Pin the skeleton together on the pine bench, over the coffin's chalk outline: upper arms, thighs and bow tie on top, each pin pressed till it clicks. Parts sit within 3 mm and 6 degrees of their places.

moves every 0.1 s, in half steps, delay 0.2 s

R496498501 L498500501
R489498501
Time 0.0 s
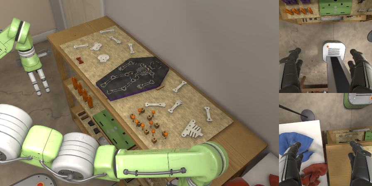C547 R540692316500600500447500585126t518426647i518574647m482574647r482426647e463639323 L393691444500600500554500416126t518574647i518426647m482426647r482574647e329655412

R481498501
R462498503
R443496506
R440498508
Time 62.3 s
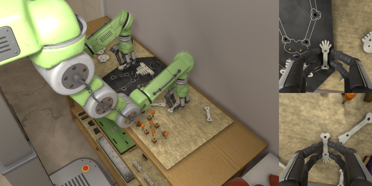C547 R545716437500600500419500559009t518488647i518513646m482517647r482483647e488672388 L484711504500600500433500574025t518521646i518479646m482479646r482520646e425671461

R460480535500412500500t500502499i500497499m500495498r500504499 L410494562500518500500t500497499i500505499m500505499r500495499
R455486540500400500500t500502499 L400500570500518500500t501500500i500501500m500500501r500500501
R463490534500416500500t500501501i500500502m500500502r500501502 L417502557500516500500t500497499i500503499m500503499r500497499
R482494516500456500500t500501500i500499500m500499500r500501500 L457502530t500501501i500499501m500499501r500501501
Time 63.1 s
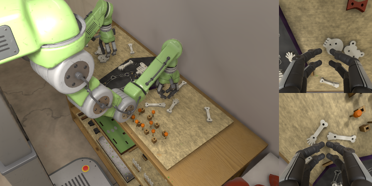C547 R535711446500600500401500486003t518490646i518509646m482510646r482490646e485670392 L462710520501600499445501584017t518517646i518484646m482484646r482516646e416671463

Rt500499501i500502501m500501501r500499501 Lt500500501
Ri500502501 Lt500501501
Lm500499500
hold
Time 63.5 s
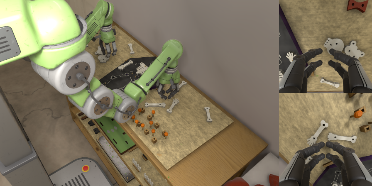C547 R535711446500600500401500486003t518490647i518510646m482510647r482490647e485670392 L462710520500600500445500583018t518517647i518483646m482483647r482517647e416671463

hold
hold
R499490498 L485498509500502500500
R499482498500502500500t500497500i500503500m500503500r500498500 L468500521500506500500
R504478493500512500500t500492500i500508500m500508500r500492500 L441502537500512500500
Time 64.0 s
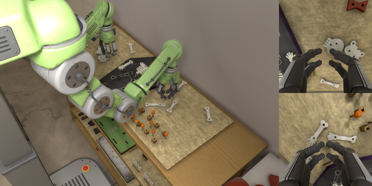C547 R535711446500600500401500486003t518490647i518510646m482510647r482490647e485670392 L462710520500600500445500584019t518517647i518483647m482483647r482517647e416670463

R510480486500528500500t500490500i500510500m500510500r500490500 L420502554500516500500
R521494474500550500500t500493500 L407502565502518500500
R527512466500568500500r500496500 L400504570502520500500
R529526466500572500500 L397506571502520500500
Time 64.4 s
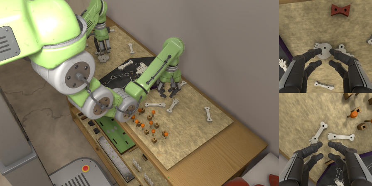C547 R538708444500600500400500506021t518481647i518518646m482518647r482481647e486670391 L447711531501600499454501589019t518517647i518483647m482482647r482517647e411670466

R526528470500564500500 L400506570502520500500
R518524480500544500500 L408506563502518500500
R509520488500524500500 L420508554501516502500
R501512494 L446512536501510502500
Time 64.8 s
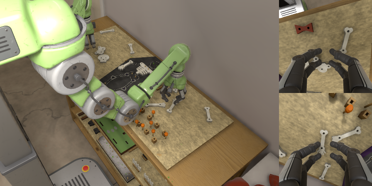C547 R543713438500600500411500545024t518480647i518520646m482520647r482480647e487671389 L429712544501600500466501594019t518517647i518483647m482483647r482517647e406668474

R499506496 L468512519502506500500
L486508505
L496502501
R501498496 L500500498
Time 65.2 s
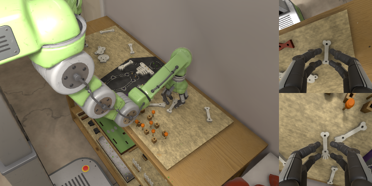C547 R543715438500600500414500551024t518480647i518520646m482520647r482480647e487672388 L418715551501600500473501596019t518517647i518483647m482483647r482517647e404667477

hold
hold
hold
hold
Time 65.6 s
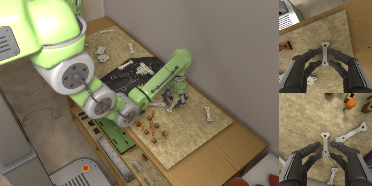C547 R544715437500600500414500551024t518480647i518520646m482520647r482480647e487672388 L418715551500600500473500596019t518517647i518483647m482483647r482517647e404668477

hold
L501498496
hold
L501498496
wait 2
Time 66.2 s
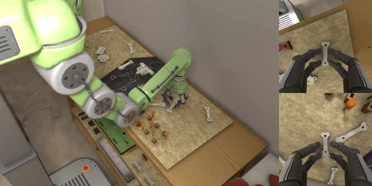C547 R544715437500600500414500551024t518480647i518520646m482520647r482480647e487672388 L419715551500600500473500596019t518517647i518483647m482483647r482517647e404668477

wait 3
R499504498
R499510498
R499516498500502498500
R499518498t500503500i500498500m500497500r500503500
R499514498500500500500t500505500i500495500m500494500r500506500
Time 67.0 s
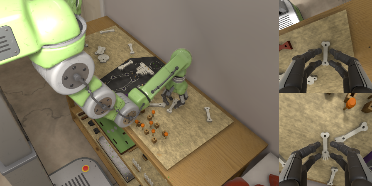C547 R543717437500600500414500551024t518480647i518520646m482520647r482480647e487672388 L419715551500600500473500596019t518517647i518483647m482483647r482517647e404668477

Rt500505500
R500502498t500505500i500495500m500499500r500501500
Rt500505500i500495500
Rt500505500i500495500
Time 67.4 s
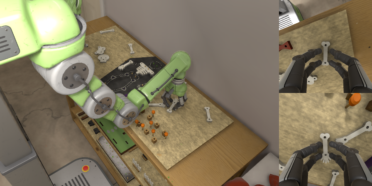C547 R543719437500600500414500551014t518485647i518516646m482517647r482483647e487672388 L419715551500600500473500596019t518517647i518483647m482483647r482517647e404668477

Rt500501499i500499499m500497499r500503499
Rt500502498i500497498m500495498r500506498
Rt500502499
Ri500497499r500505499
Rm500495499
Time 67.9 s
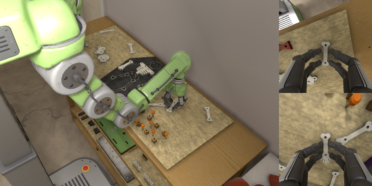C547 R544719438500600500414500551009t518488647i518513646m482517647r482483647e487672388 L419715551500600500473500596019t518517647i518483647m482483647r482517647e404668477

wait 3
R499500496
hold
hold
R499498498
R499496498
R499494498
R499490498
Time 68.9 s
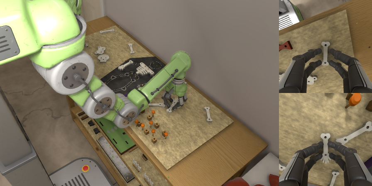C547 R543719437500600500414500551009t518488647i518513646m482517647r482483647e486672388 L419715551500600500473500596019t518517647i518483647m482483647r482517647e404668477

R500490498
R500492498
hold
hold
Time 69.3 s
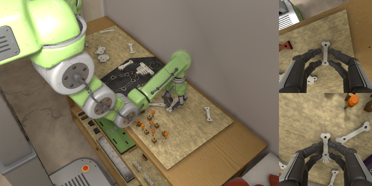C547 R543717437500600500414500551009t518488647i518513646m482517647r482483647e487672388 L419715551500600500473500596019t518517647i518483647m482483647r482517647e404668477

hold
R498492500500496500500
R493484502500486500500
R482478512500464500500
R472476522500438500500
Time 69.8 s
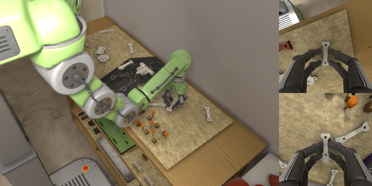C547 R543715438500600500411500545009t518488647i518513646m482517647r482483647e487672388 L419715551500600500473500596019t518517647i518483647m482483647r482517647e404668477

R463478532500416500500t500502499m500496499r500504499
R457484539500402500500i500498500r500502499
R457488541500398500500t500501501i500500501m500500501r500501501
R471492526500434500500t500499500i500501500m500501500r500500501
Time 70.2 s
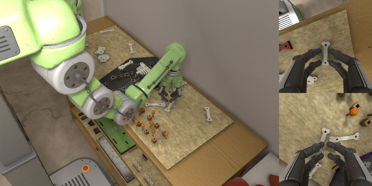C547 R535712446500600500401500485004t518490646i518510646m482512646r482488646e485671391 L419715551500600500473500596019t518517647i518483647m482483647r482517647e404668477

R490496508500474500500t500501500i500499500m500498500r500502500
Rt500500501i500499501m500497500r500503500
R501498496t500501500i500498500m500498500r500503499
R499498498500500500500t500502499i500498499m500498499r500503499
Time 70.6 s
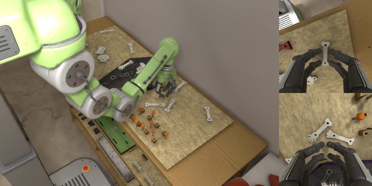C547 R533711448500600500406500465003t518491647i518510646m482511646r482490646e484670392 L419715551500600500473500596019t518517647i518483647m482483647r482517647e404668477

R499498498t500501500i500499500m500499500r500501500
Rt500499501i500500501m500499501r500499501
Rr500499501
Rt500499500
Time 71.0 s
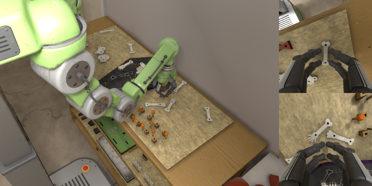C547 R532711448500600499406500465002t518491647i518509646m482510646r482491646e483670393 L419715551500600500473500596019t518517647i518483647m482483647r482517647e404668477

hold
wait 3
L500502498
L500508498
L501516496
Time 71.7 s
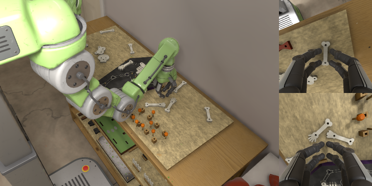C547 R532711448500600499406500465003t518490647i518509647m482510647r482490647e484670393 L419716551500600500472500596019t518517647i518483647m482483647r482517647e404668477

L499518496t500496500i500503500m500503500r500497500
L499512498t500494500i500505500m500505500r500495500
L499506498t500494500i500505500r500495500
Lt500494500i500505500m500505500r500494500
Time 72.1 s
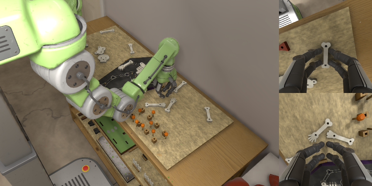C547 R532711448500600499406500465003t518490647i518509647m482510647r482490647e484670393 L419719551500600500473500596011t518513647i518486647m482486647r482514647e404669476

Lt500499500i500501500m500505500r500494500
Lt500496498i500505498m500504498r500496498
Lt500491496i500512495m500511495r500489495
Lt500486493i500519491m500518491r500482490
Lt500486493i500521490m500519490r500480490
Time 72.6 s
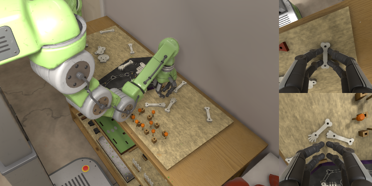C547 R532711448500600499406500465003t518490647i518509647m482510647r482490647e484670393 L419719551500600500473500596009t518511647i518487647m482487647r482512647e404669476

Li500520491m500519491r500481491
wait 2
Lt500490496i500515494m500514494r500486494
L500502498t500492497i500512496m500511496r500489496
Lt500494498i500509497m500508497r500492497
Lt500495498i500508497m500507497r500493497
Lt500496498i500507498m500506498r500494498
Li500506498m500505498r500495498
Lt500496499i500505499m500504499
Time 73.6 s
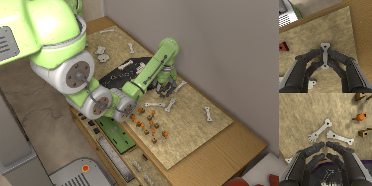C547 R532711448500600499406500465003t518490647i518509647m482510647r482490647e484670393 L419719551500600500472500596007t518511647i518487646m482488646r482512646e404669476

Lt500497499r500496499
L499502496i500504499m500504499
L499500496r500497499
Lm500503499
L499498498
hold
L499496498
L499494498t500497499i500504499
